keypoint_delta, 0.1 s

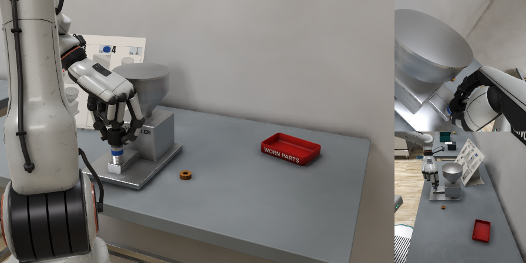R -194 449 1003, 1 100 -1, 97 -1 -23, 35, tips 21 38 176, 34 95 178, 9 95 177, -15 61 80, -31 59 72. Base. Camera 566, 0 40 92, 100 -1 0

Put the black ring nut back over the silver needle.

R500505499514499498485500505t501513497i499493498m500495498r500500500l501499500 B500500500
